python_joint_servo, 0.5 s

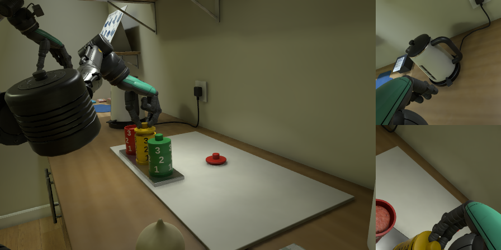R joints -12 89 39 132 64 -91 65, 431 -366 130, 0 -6 -100, 88 -47 3, 11, tips 15 32 124, 23 58 125, 6 57 125, -10 43 56, -22 41 51. L joints 122 29 -74 107 81 -102 75, 453 21 272, 0 0 -100, -100 0 0, 96, tips 15 12 123, 21 -106 124, 4 -106 125, -13 -107 122, -28 -104 102. Torso joints 223. Base. Camera -148 -856 305, 83 51 -24, 51 -86 -4
right.servo_j([-0.217, 1.553, 0.677, 2.304, 1.124, -1.594, 1.130])
right.gripper.move(0.011)
right.move_thumb(0.015, 0.032, 0.124)
right.move_index(0.023, 0.058, 0.125)
right.move_middle(0.006, 0.057, 0.125)
right.move_ring(-0.010, 0.043, 0.056)
right.move_little(-0.022, 0.041, 0.051)
left.servo_j([2.121, 0.507, -1.285, 1.860, 1.409, -1.787, 1.305])
left.gripper.move(0.096)
left.move_thumb(0.015, 0.012, 0.123)
left.move_index(0.021, -0.106, 0.124)
left.move_middle(0.004, -0.106, 0.125)
left.move_ring(-0.013, -0.107, 0.122)
left.move_little(-0.028, -0.104, 0.102)
torso.move(0.223)
base.move(0.000, 0.000, 0.000)

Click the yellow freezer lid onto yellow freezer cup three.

right.servo_j([-0.260, 1.518, 0.622, 2.318, 1.042, -1.543, 1.149])
right.gripper.move(0.000)
right.move_thumb(0.016, 0.051, 0.117)
right.move_index(0.022, 0.049, 0.121)
right.move_middle(0.006, 0.048, 0.120)
right.move_little(-0.021, 0.041, 0.051)
left.servo_j([2.120, 0.497, -1.290, 1.845, 1.405, -1.784, 1.299])
